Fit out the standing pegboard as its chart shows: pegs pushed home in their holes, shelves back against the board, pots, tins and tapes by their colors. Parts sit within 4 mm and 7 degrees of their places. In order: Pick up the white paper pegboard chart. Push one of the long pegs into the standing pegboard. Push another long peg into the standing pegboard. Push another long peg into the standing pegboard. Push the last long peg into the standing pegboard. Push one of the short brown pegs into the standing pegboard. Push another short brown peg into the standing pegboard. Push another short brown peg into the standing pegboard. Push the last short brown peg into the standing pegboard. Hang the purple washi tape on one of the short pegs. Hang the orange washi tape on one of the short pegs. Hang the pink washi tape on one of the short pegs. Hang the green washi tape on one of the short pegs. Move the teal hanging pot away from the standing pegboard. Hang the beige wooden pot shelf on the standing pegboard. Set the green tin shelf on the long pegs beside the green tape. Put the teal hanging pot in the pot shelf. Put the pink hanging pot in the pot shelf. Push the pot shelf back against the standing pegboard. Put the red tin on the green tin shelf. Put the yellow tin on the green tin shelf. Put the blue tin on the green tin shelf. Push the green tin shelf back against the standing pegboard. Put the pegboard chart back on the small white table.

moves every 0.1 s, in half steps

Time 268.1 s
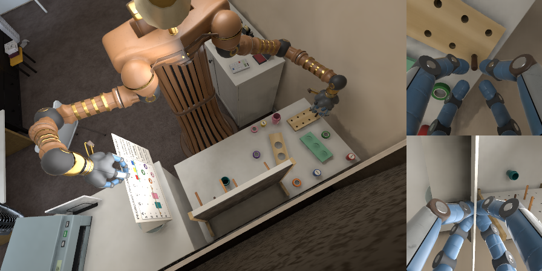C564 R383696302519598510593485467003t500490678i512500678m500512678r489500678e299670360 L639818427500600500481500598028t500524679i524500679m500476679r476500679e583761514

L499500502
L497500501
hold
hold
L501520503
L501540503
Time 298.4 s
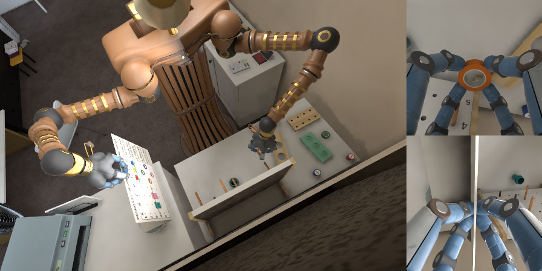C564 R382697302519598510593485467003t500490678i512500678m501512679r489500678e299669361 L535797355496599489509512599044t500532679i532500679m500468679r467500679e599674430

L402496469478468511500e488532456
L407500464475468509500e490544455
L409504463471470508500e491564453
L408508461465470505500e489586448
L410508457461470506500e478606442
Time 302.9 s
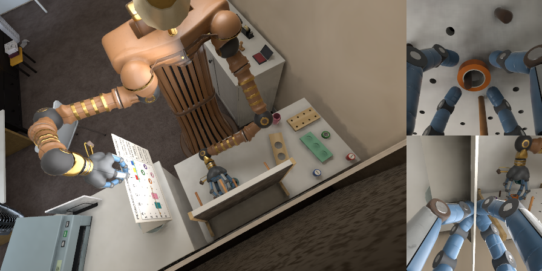C564 R382696302519598510593485467003t500489678i512500679m501512679r489500678e299669361 L484804294545498411463591479066t500543679i542500679m500457679r457500679e542771395

hold
hold
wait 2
L500498506
L492498520
L483498541502500501500
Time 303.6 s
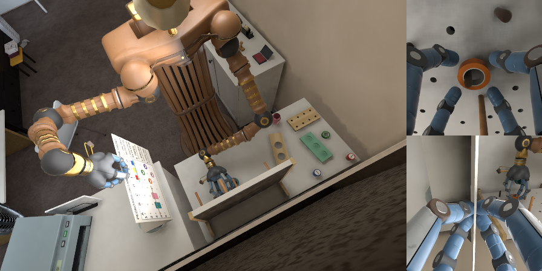C564 R382696302519598510593485467003t500489678i512500679m500512679r489500678e299669361 L483805296545498411463591479066t500543679i542500679m500457679r457500679e542771395

L478498560506498502500e494534532
L477498573510496506500e493560560
L492502589521492513500e497582594
L513504600530490516500e497590620
L533504595533488520500e500574617
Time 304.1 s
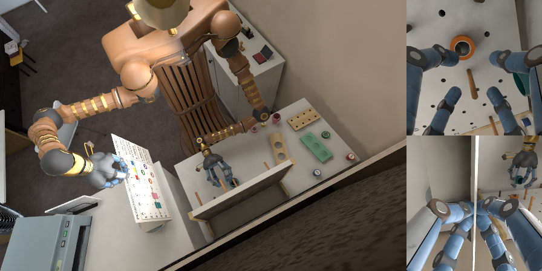C564 R382696302519598510593485467003t500489678i512500679m500512679r489500678e299669361 L480806317549517414456589493066t500543679i542500679m500457679r457500679e543788416

L545508585531486524500e510544588
L556514581535486525500e520524568
L563518579539486527500i501500500e525518566
L567518579540486529500e522516569
L568518582539484531500e518514572
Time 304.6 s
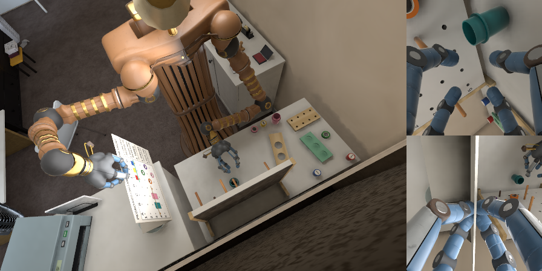C564 R382697302519598510593485467003t500489678i512500679m500512679r489500678e299669360 L495811339548556432435574515066t500543679i543500679m500457679r457500679e549795438

L568520583539484531500e514514572
L566522583538484533500e511514574
L565520585537484532500
L564518586535486531500
L559520589533486531500e506504576
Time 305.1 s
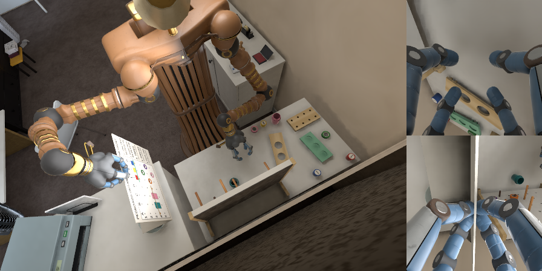C564 R382696302519598510593485467003t500489678i512500679m500512679r489500678e299669360 L512817363533586462414544526066t500543679i543500679m500457679r457500679e554798460

L558520590533486531500e528488565
L556518592531488530500e541476564
L554518595530488527500t500501500m500499500r499500500e555462567
L549518597528488526500e573440570
L549518597524490525500e584420575
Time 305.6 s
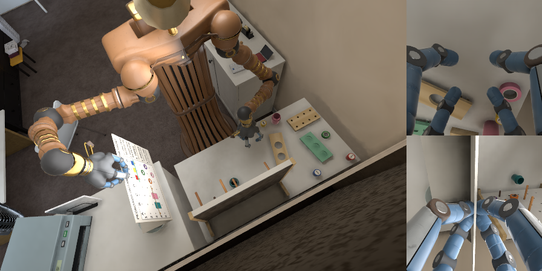C564 R382696302519598510593485467003t500489678i512500679m500512679r489500678e299669360 L526823388511599488404514524067t500543679i543500679m500456679r456500679e568789481

L546520599520492521500e561428589
L542520599516494515500e528446602
L532522582511496509500e520452584
L522524558e531446558
L512518533e525460529
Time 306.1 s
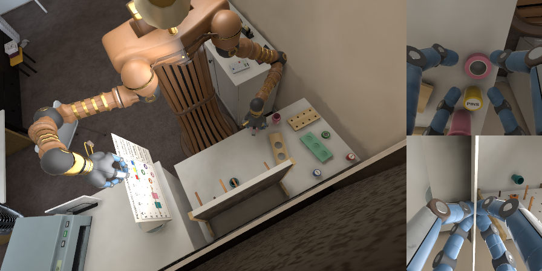C564 R382696302519598510593485467003t500489678i512500679m500512679r489500678e299669361 L535829411501600500402501520068t500544679i543500679m500456679r456500679e579772504

Le511482511
hold
hold
L501520503e517484494
L500542504e526472493
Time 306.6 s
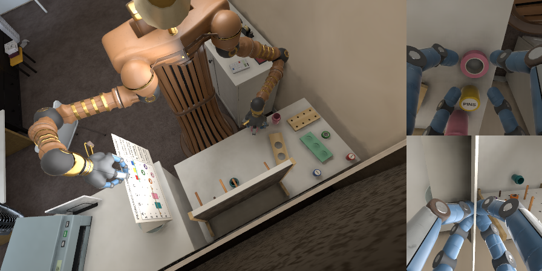C564 R382696302519598510593485467003t500489678i512500679m500512679r489500678e299669360 L535831412500600501402500520068t500544679i543500679m500456679r456500679e581769505

L501546503e516484498
L499538502t500497500i496500500m500503500r503500500e502500501
Rt500515490i482489487 L499522502497500501500t500495500i494500500m500505500r506500500e498502504
Lt500495500m500505500
Lt500495500i495500500m500505500r506500500
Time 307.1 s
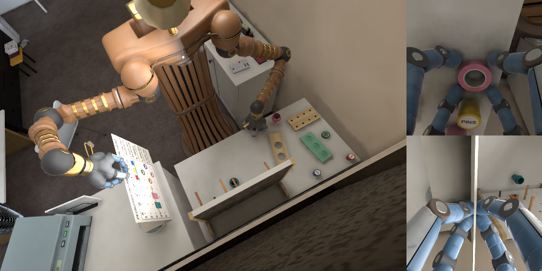C564 R382696302519598510593485467003t500489678i512500678m500512679r489500678e299669360 L535839412500600500402500520061t500540679i540500679m500459679r459500679e583767505

Lt500495500i494500500m500505500r506500500
Lt500495500i494500500m500505500r505500500
Lt500495500i494500500m500505500r506500500
Lt500495500i494500500m500505500r505500500
Lt500495500i494500500m500505500r502500500
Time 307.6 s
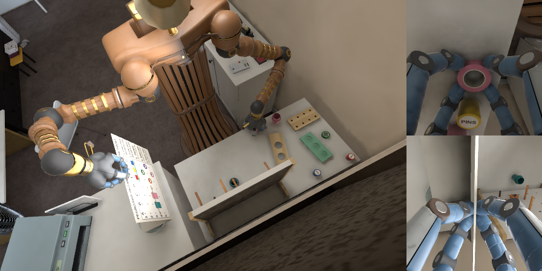C564 R382696302519598510593485467003t500489678i512500678m501512678r489499678e299669360 L535839412500600500402500520047t500532679i533500680m500466679r466500679e583767505

Lt500498498i496500498m500503498r504500498
Lt500495497i492500496m500508496r509501496
Lt500492496i488500494m500512494r513500494
L500500504
L500484504i488500495
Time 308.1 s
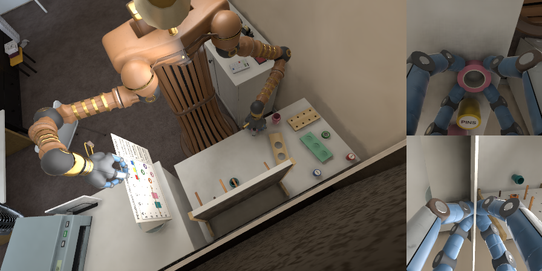C564 R382696302519598510593485467003t500489678i512500678m501512678r489499678e299669360 L535840412500600500402500520044t500531679i531500679m500467678r468500679e583767505

L500468500
L492466488
L482472475
L466482452493500497500
L449490430483502493500
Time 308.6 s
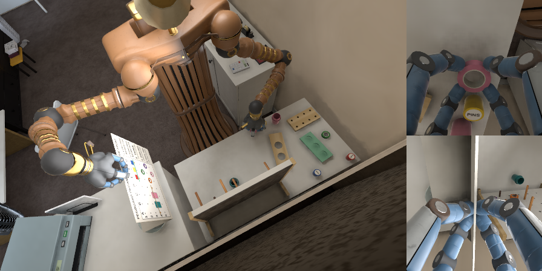C564 R382696302519598510593485467003t500489678i512500678m501512678r489499678e299669360 L531832406501600498402501520044t500531679i531500679m500467678r468500679e583770497

L439492421476504490500
L438490419472506489500
L438490419472506489500
L438492419470504488500e473534422
L438492419469504485500
